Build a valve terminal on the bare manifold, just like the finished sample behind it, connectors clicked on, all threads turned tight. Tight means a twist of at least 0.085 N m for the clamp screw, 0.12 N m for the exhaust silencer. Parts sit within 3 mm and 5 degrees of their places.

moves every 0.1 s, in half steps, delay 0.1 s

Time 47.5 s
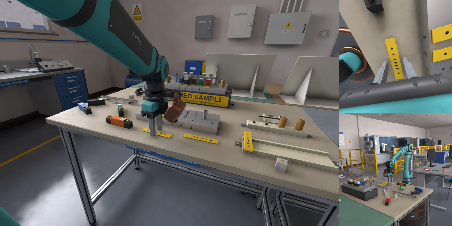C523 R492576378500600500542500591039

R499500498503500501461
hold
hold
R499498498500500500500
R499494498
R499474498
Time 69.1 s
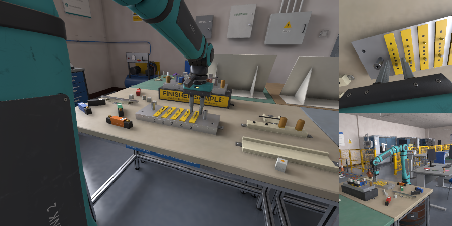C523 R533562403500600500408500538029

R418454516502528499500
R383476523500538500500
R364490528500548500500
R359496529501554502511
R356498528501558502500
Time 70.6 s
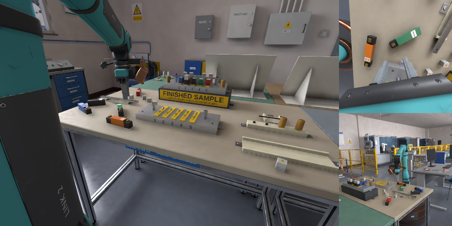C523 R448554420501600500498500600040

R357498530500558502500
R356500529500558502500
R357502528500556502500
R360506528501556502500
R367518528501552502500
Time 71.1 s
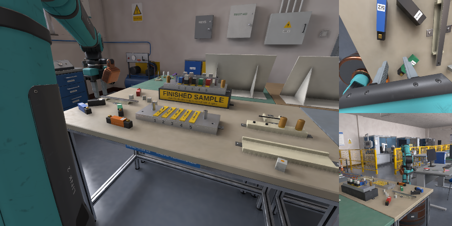C523 R416554427501600500541500591040

R379530526501546502500
R406542518501534502500
R441548510501522502500
R473540504501512502500
hold
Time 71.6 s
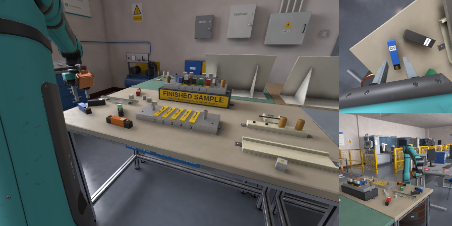C523 R394562432501600500566499575040

hold
R501498499
hold
hold
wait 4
R501510499499500501500
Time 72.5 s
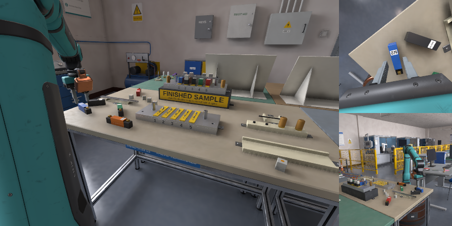C523 R393565432501600500567499575040

R501522499
R501534499
R501532499501498501500
R501526499
R503520497
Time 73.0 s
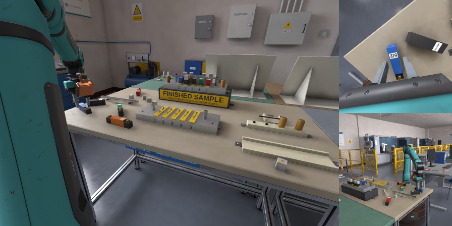C523 R394571432500600500566500575040

R500512497
R500506497
hold
R502498499500500500460
hold
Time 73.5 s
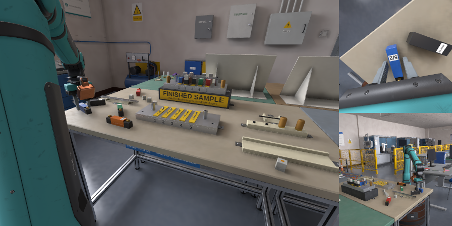C523 R394573432500600500566500575028

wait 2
R500494497
R500472497
R500446497
R503414497500498500500
R507402496500492500500
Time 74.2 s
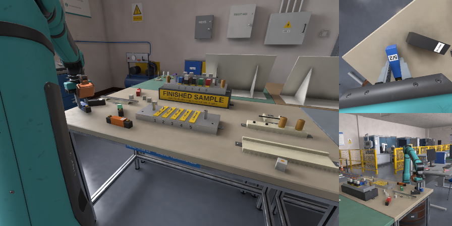C523 R394568432500600500566500575023

R532410494500480500500
R563434488500468500500
R600462482500450500500
R625480476500436500500
R638490474500426500500
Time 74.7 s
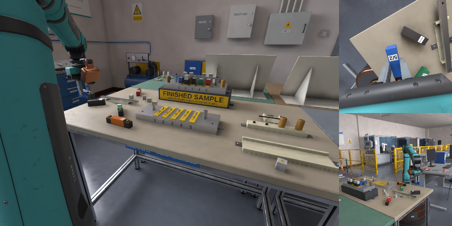C523 R406553430499600499547501588023

R640496474502424499500
R639498474501422497500
R640496475502422498500
R641496474500422498500
R641496475500422498500
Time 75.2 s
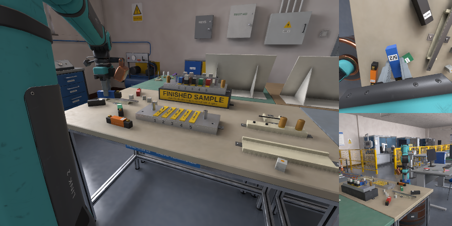C523 R436553425499600500489500599023

R641498474500422498500
R640496473501422498500
R638498474501422498500
R639496473501424498500
R638498475501426498500
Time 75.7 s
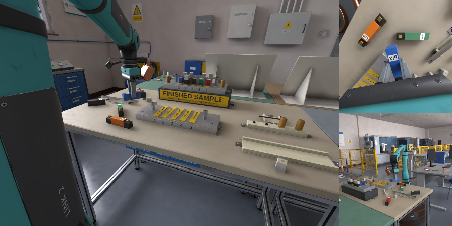C523 R467553419500600499434500575023

R634502475501430499500
R617512480502444499500
R594524483500460500500
R555534489499476498500
R526540495
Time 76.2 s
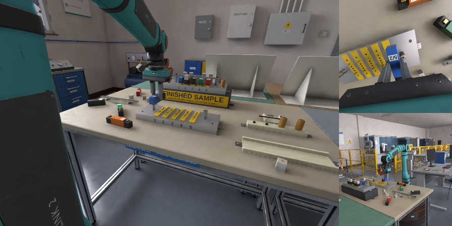C523 R493556415499600500408500540023

R506528498
R500514500
R499500498
hold
hold
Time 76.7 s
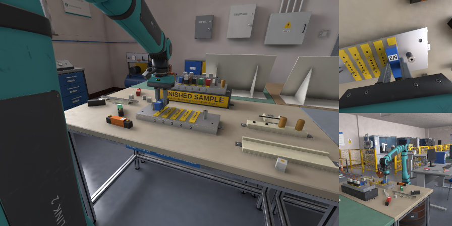C523 R495561415501600499407501537023

R499500498503498501500
R499504498
R499508498
R500512500
R500514500
R499514498
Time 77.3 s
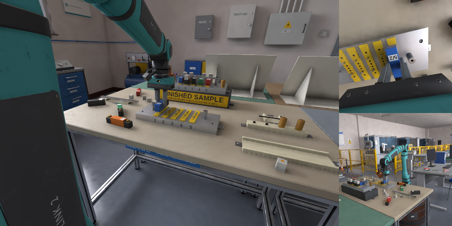C523 R495563415500600500407500536023

R499508498
R499504498
hold
hold
R499500498500500500510
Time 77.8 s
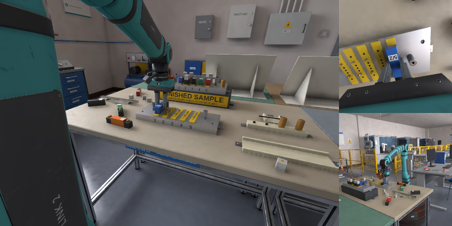C523 R495565415500600500407500536023

R499500498500500500506
hold
hold
R501484497
R501462497
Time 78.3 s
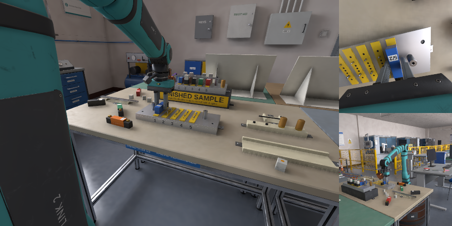C523 R495565415500600500407500536029

R501436497
R499418498
R486420492500490500500
R464438484500474500500
R440464469500452500500
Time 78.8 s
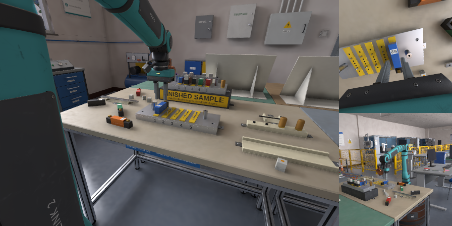C523 R494551414500600500406500533029

R420484460501434502500
R412496457500420502500
R408500457500416502500
R408506455500414500511
R409510457500414500500
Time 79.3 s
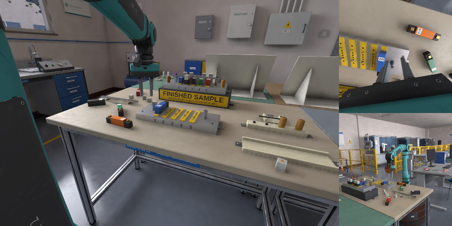C523 R476548406500600500402500479029

R411518456499412502500
R412526457499412502500
R419540460499416502500
R430554466499420502500
R448560474500436503500
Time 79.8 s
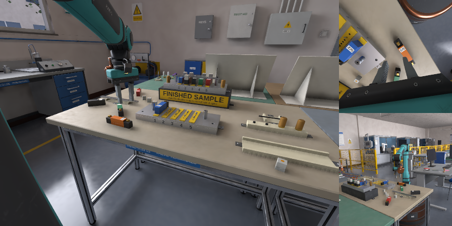C523 R456554397500600500436500423040

R470560483500458503500
R488544491501480502500
hold
R499506498
hold
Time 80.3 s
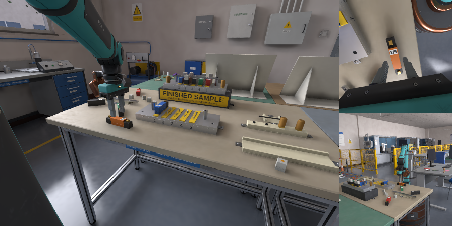C523 R451565394500600500458500409040

hold
hold
R501510497500498500500
R502524499
R502534499
R502534499
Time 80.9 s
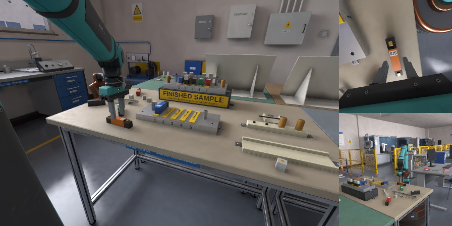C523 R451568395500600500458500409040

R501528497
R501522497
R499512498
R499506498
hold
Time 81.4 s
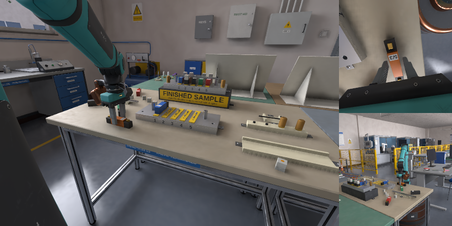C523 R451573395500600500458500409040

R501500497500500500460
hold
hold
hold
R499494498
R499472498
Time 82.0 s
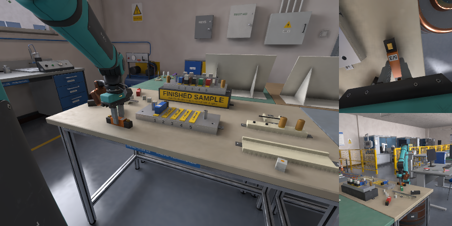C523 R451573394500600500458499409023

R501446497
R502414499502502499500
R507398501502508499500
R530404508500528500500
R561424516500552500500
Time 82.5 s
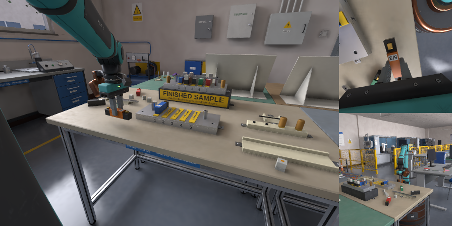C523 R452559395500600500456500410023

R588454526498572501500
R602472532499584498500
R608486532499588498500
R609492532500590497500
R609496531501590498500
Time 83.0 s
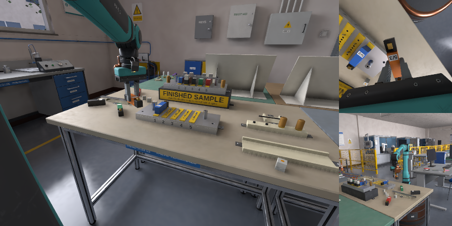C523 R472550401499600499414499449023

R611500533501590498500
R611502533501590498500
R608510532500588498500
R597524528500576498500
R580540523500558498500
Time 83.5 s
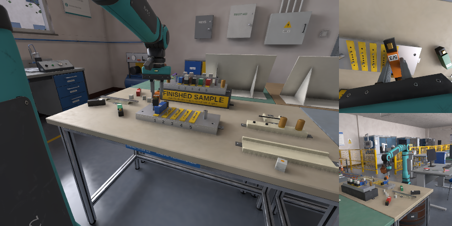C523 R496551409499600500401499516023

R550548514500534498500
R523548506499516498500
R504530499
hold
hold
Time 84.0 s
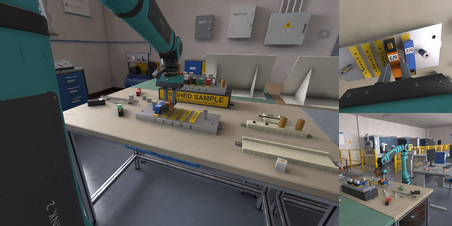C523 R504560411500600500407500536023

R499498498
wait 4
R499498498
hold
hold
hold
R499500498
R500502500502502499500
R500508500
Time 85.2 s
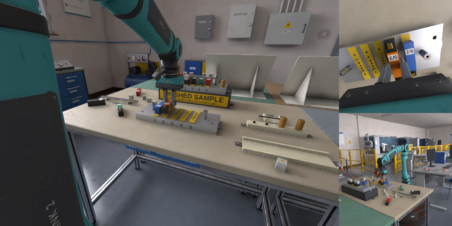C523 R504561411500600500407500536023

R499510498
R499512498
R499512498
R499510498
R499506498
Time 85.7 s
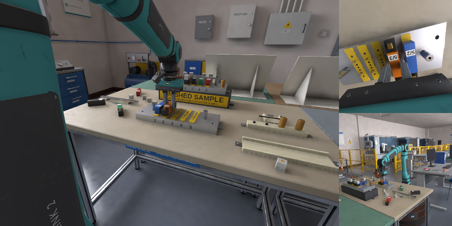C523 R504564411500600500407500537023

hold
hold
R499500498500500500510
R499500498500500500506
hold
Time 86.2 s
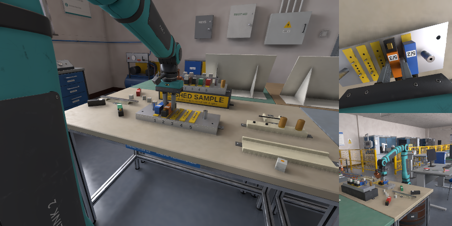C523 R504565411500600500407500537032

hold
R499486498
R499462498
R499436498500498500500
R499416498500494500500
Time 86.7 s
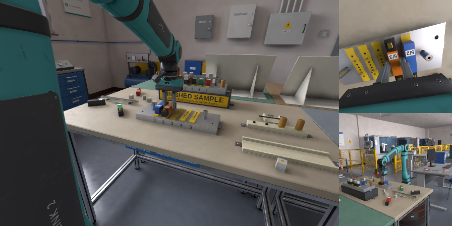C523 R504560411500600500407500537029

R487420505500488500500
R463438514500480500500
R431464527500466500500
R401484538500448500500
R382492546500434500500
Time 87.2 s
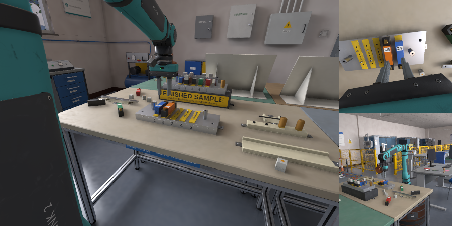C523 R494548415500600500402500517029

R372496549500424500500
R371498549500422500511
R373500549502420502500
R373498550502420502500
R374498549501420503500
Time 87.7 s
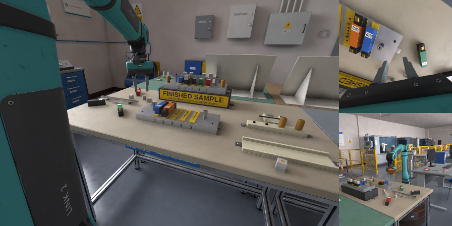C523 R466548427501600500409501459040

R372498550499420502500
R372500548499420502500
R373502550499420502500
R374504551500420503500
R375508550501420502500
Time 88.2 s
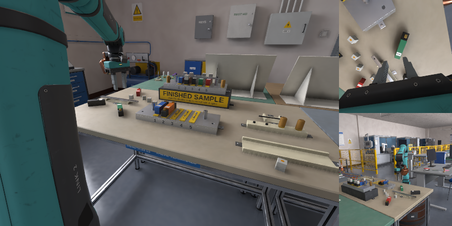C523 R437548438501600500450500414040

R374512550501420502500
R375520549501420502500
R378528547501420502500
R389544543500428502500
R407556535500438502500
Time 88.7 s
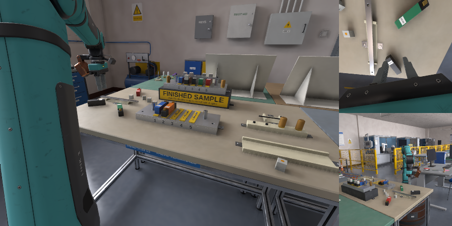C523 R410554449500600500509500400040

R434560524500454502500
R463556514500470502500
R484542504500484502500
hold
hold
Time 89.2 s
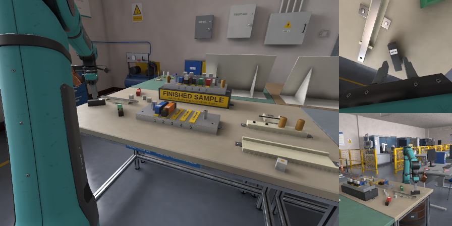C523 R401565453500600499532500405040

R501498498
hold
hold
R503508499503500499500
R503520497503498499500
R503530497
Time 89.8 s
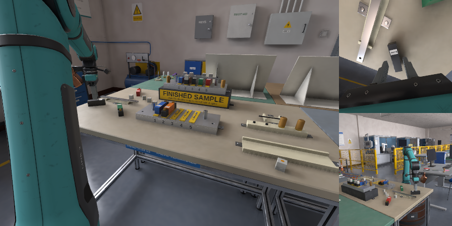C523 R401566453500600500532500405040

R503532499
R503526499
R501520498
R501510498
R501504496
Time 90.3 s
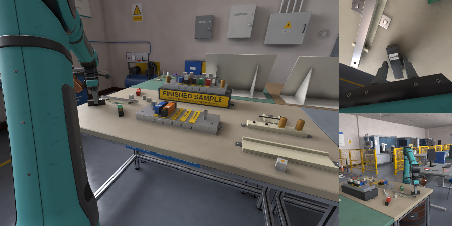C523 R401573453500600500532500405040

R501500498
R501498496500500500460
hold
hold
hold
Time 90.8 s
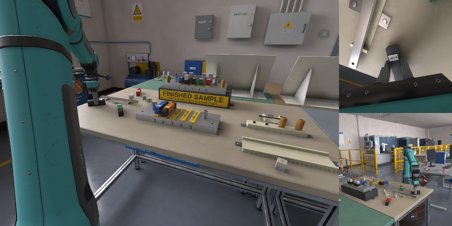C523 R401573453500600500532500405023

R501492498
R501472498
R501446498500502500500
R501414498500506500500
R508396496500512500500
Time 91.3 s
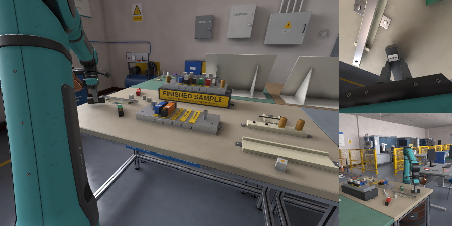C523 R401566453500600500531500405023

R532402485500522500500
R563422473500534500500
R596450459500552500500
R617470451500566500500
R627486447500574498500
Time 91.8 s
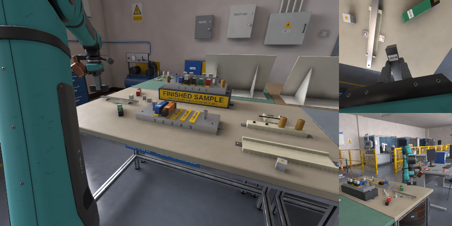C523 R416551447500600500501500400023

R631492446500576498500
R631496446500576498500
R631496446500576500500
R631496445502576499500
R630496447501576497500
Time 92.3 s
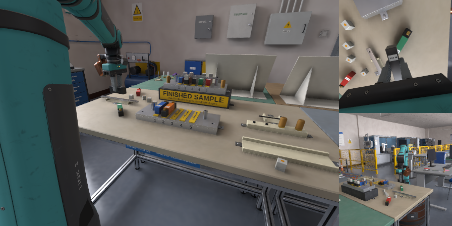C523 R444550435500600500445500416023

R630496446501578497500
R630496446499578498500
R631496444500578500500
R631498444498576499500
R631496445499576497500
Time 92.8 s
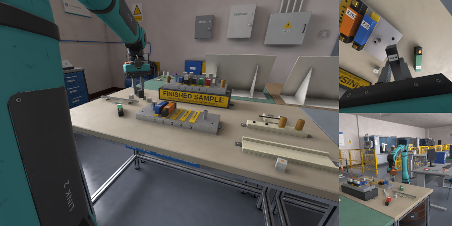C523 R473550424499600500407499462023

R632498446499576497500
R631496447501576498500
R629498447500574498500
R622500450500564498500
R608506454500552498500
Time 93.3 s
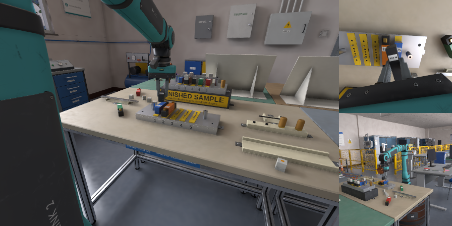C523 R502551412499600500402499519023

R579522467500536498500
R551540480499522498500
R524550490499510498500
R509548497499504498500
R501528497
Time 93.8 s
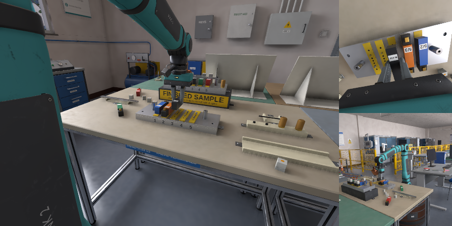C523 R513559408500600499407500536023

hold
R499500498
hold
hold
R500500500501500502500
R497504499
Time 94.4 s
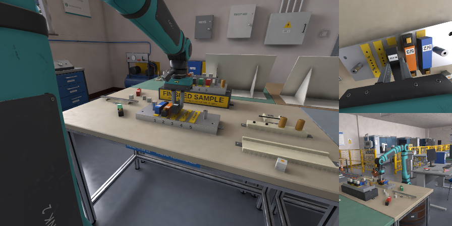C523 R513561408500600500407500536023

R497508499
R497512499
R500512500
R499514498
R499510498
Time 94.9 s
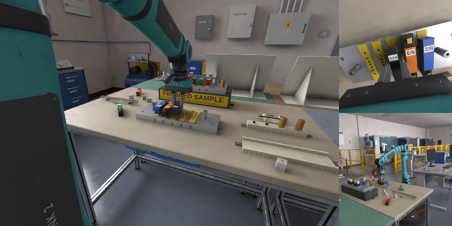C523 R513564408500600500407500536023

R499506498
hold
hold
hold
R499500498500500500510
R499500498500500500506
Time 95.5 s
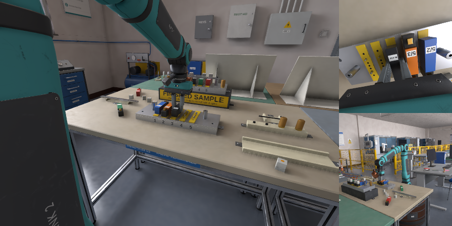C523 R513565408500600500407500536031

hold
hold
R499484498
R499460498
R499434498
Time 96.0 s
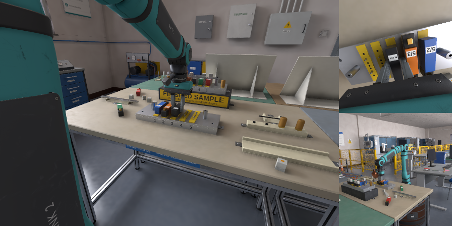C523 R513563408500600500407500536029

R499416498500504500500
R484422504500516500500
R458440512500532500500
R431466521500550500500
R412484525500568500500
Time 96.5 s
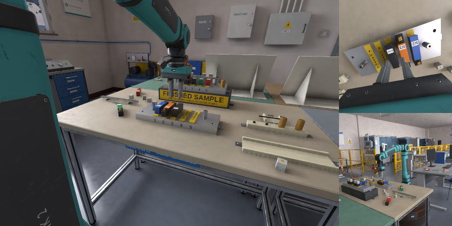C523 R507549410500600500414500551029

R406494526500582500511
R405498527501588502500
R407498528501588501500
R407498527502588501500
R406498527500588500500
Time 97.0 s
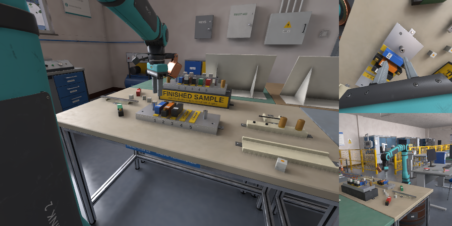C523 R487548416500600500463500593040

R405500527500590500500
R406502528500590500500
R407506527500588502500
R407508526500588502500
R407512527500588502500
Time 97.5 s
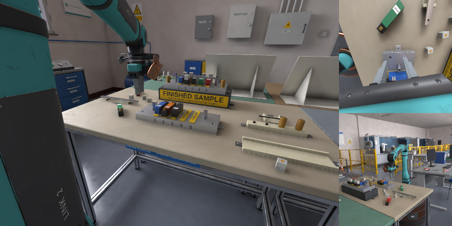C523 R466550422500600500531500595040

R410516527501588502500
R411524527501588502500
R417536524501586502500
R422548521500582500500
R442556516500566500500
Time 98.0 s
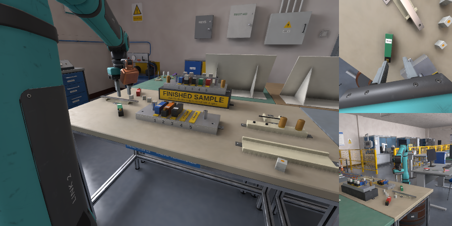C523 R446556429501600500583499555040

R463556509499544502500
R485540503501524503500
R496522498
hold
hold
